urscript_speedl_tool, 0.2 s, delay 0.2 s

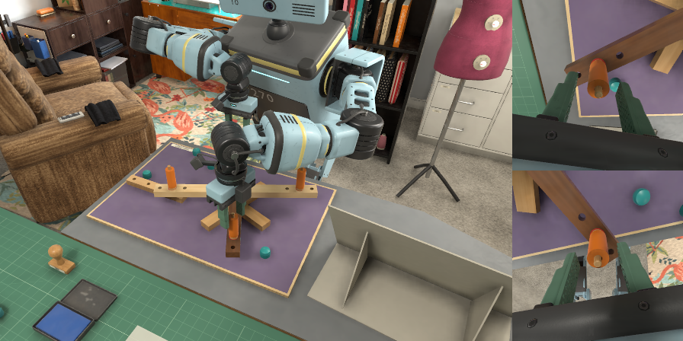R -50 644 1000, 0 100 0, -91 0 42, 45. L -48 645 638, 0 100 0, 63 0 77, 45. Base. Camera 798, 1 62 78, 100 -1 0

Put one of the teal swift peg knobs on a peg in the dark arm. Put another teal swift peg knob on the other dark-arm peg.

speedl(in_tool([-0.009, 0.151, -0.011, 0.00, 0.00, 0.14]), a=5) # right
rq_move(151) # right
speedl(in_tool([-0.084, 0.071, 0.003, 0.00, 0.00, -0.84]), a=5) # left
rq_move(150) # left
set_base([0.000, 0.000, 0.00])
